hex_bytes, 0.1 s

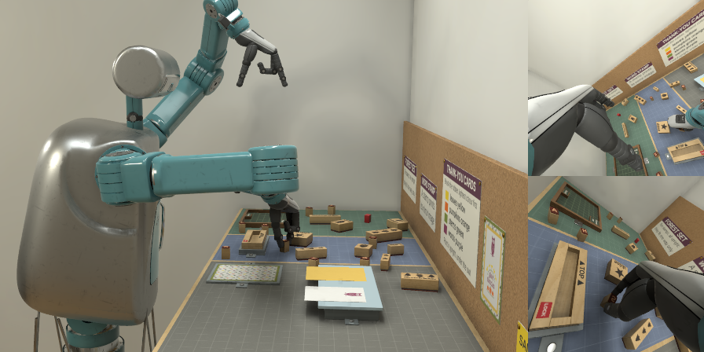R 51 397 1445, 0 100 0, 65 0 76, 6, tips 15 32 124, 15 63 125, 7 44 72. L -4 1 1536, 0 100 0, -99 0 -17, 72, tips 15 12 123, 16 -106 124, 6 -43 74. Base. Camera 1276, 0 16 99, 100 0 0

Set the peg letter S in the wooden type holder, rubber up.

7FF8007C1800800800FFF80C7F67FF8008008008008017F4800800800800800800411800800800800800800800800800800800800
